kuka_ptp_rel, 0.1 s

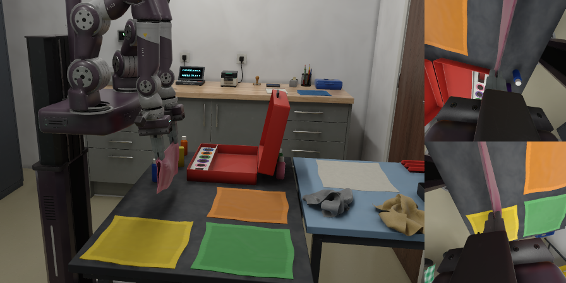R joints -2 5 40 136 2 -9 -90, 270 -185 188, 13 0 -99, 99 -1 13, 3. L joints -46 41 -11 147 70 -6 -115, 278 -4 188, 14 -1 -99, -99 1 -14, 4. Torso joints 812. Base. Camera 569 -1372 586, -11 95 -28, 99 12 1

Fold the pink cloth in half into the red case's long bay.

R: PTP_REL {A1 -0.04, A2 0.50, A3 -0.91, A4 -0.43, A5 1.12, A6 1.42, A7 -1.10}
R: GRIP(0.0)
L: PTP_REL {A1 0.09, A2 -0.08, A3 0.32, A4 -0.19, A5 -5.06, A6 -0.40, A7 4.96}
L: GRIP(5.6)
